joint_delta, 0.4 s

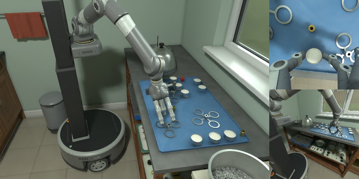R joints 74 57 14 80 -16 45 21, 383 -588 821, 17 -2 -98, -10 -99 0, 47, tips 0 -37 176, 30 119 161, 0 33 178, -30 119 161. Torso joints 779. Base. Camera -8 -1380 1508, 25 81 -54, 95 -30 -2

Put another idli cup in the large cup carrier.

R482468498510501522511485t500511498i500487509m500484496r500487509
